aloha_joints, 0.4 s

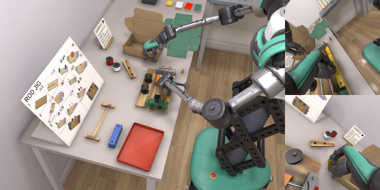R joints 46 28 -58 74 25 -59 48, 594 -156 82, -2 -1 -100, 100 -6 -2, 7, tips 16 33 124, 24 56 125, 6 55 125, -10 43 56, -22 41 51. L joints 47 33 -71 80 87 -54 -59, 434 44 45, 0 0 -100, 1 100 0, 0, tips 14 -40 124, 17 -51 125, 6 -44 68, -10 -41 61, -21 -40 55. Torso joints 378. Base. Camera 315 1056 1157, 17 -64 -75, -96 -27 1
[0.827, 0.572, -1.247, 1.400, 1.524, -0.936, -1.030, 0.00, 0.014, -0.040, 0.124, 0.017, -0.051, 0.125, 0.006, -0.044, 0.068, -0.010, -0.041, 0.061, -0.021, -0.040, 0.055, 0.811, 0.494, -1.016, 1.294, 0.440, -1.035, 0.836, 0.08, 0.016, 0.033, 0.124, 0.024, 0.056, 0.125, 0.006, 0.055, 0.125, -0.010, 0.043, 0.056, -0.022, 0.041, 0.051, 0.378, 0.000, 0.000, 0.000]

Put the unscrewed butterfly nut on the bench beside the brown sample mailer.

[0.821, 0.566, -1.249, 1.385, 1.528, -0.932, -1.043, 0.00, 0.015, -0.044, 0.123, 0.018, -0.047, 0.124, 0.006, -0.044, 0.068, -0.010, -0.041, 0.061, -0.021, -0.040, 0.055, 0.825, 0.389, -1.031, 0.963, 0.527, -0.767, 0.620, 0.00, 0.015, 0.046, 0.120, 0.022, 0.049, 0.123, 0.005, 0.047, 0.122, -0.010, 0.044, 0.056, -0.021, 0.041, 0.051, 0.378, 0.000, 0.000, 0.000]
